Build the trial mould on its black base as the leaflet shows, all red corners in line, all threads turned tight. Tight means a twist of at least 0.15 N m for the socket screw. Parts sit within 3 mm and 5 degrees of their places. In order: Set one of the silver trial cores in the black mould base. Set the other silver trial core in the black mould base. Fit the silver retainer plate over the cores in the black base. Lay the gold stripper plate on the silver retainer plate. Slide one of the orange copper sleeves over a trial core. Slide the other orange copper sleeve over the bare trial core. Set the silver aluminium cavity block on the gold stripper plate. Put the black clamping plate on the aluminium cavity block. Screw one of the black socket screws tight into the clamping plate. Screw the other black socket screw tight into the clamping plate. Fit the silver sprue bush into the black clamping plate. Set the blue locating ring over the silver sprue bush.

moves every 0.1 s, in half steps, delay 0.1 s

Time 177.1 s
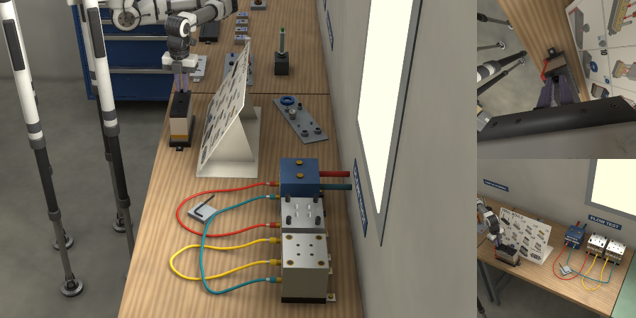C537 R445776720500600500597500477020e481731801

hold
R500500500500492500500
R500500500500454500500
R500500500500412500500
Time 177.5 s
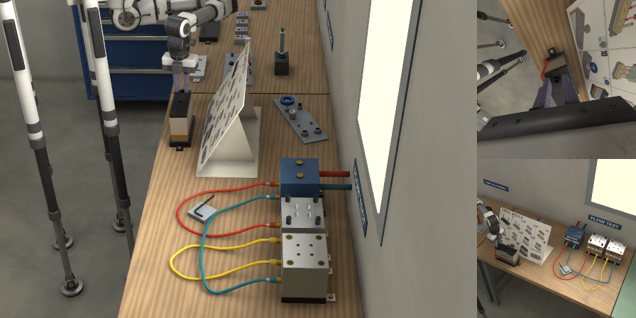C537 R445776720500600500598500482021e481731801

R500498500500390500500
R499498502500386500500
R500500500500386500500
R500500500500388500500
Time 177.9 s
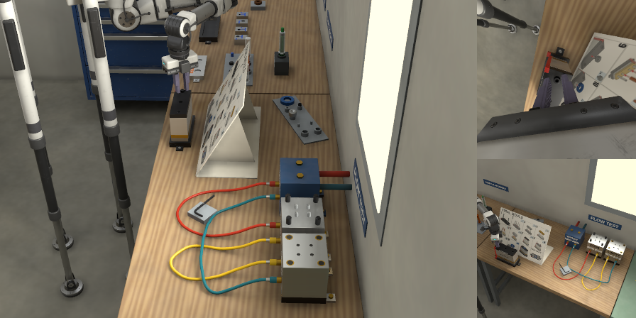C537 R445776720500600500582500557021e481726802

R500500500499388502500
R500500500499386502500
R500500500500386500500
R500500500500386500500
